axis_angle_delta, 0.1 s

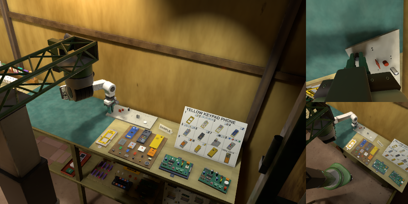R 800 146 886, 0 0 -100, 99 -15 0, 15. Base. Camera -507 -770 2084, 76 32 -57, 43 -90 7

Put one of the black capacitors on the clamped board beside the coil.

position: 0.0 0.0 0.2; rotation: 0.00 0.01 -1.00 1.0; gripper: 1.0
base: 0.0 0.0 0.0
